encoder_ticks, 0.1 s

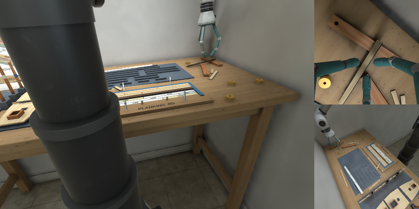R joints 47 80 -80 60 -85 61 -8, 366 -686 871, -8 -6 -99, -98 21 7, 29, tips 0 -21 199, 18 11 199, -19 11 199. Torso joints 528. Base. Camera -243 -3 1070, 75 -44 -49, -53 -85 -6
2587,2953,1132,2734,1077,2744,1955,29,0,-21,199,18,11,199,-19,11,199,528,0,0,2048

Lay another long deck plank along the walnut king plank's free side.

2583,2957,1132,2735,1082,2743,1955,30,0,-22,200,18,11,199,-19,11,199,528,0,-1,2050
